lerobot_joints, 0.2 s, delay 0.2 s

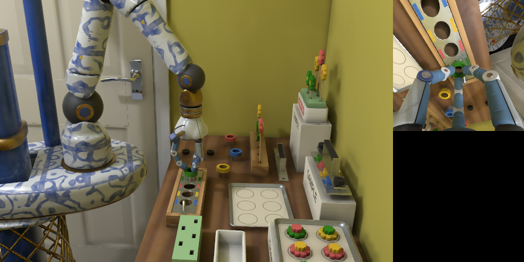R joints -8 9 -33 133 8 40 -142, 346 -123 79, -1 0 -100, -35 94 1, 18, tips 0 -17 147, 15 8 147, -15 8 146. Torso joints 471. Base. Camera 155 -1160 608, 18 91 -38, 98 -20 0
{"j1.pos": -8.0, "j2.pos": 9.4, "j3.pos": -33.2, "j4.pos": 133.4, "j5.pos": 8.0, "j6.pos": 39.5, "j7.pos": -141.5, "grip.pos": 13, "thumb_x.pos": 0.0, "thumb_y.pos": -16.9, "thumb_z.pos": 146.7, "index_x.pos": 15.0, "index_y.pos": 8.4, "index_z.pos": 146.7, "middle_x.pos": -14.7, "middle_y.pos": 8.3, "middle_z.pos": 146.4, "t1.pos": 471.4, "forward.pos": 0.0, "left.pos": 0.0, "turn_left.pos": 0.0}

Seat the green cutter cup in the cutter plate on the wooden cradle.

{"j1.pos": -7.6, "j2.pos": 10.3, "j3.pos": -32.9, "j4.pos": 133.6, "j5.pos": 8.8, "j6.pos": 38.6, "j7.pos": -142.3, "grip.pos": 13, "thumb_x.pos": 0.0, "thumb_y.pos": -17.9, "thumb_z.pos": 147.3, "index_x.pos": 15.8, "index_y.pos": 8.5, "index_z.pos": 146.3, "middle_x.pos": -15.0, "middle_y.pos": 8.7, "middle_z.pos": 146.9, "t1.pos": 471.4, "forward.pos": 0.3, "left.pos": 0.2, "turn_left.pos": 0.0}
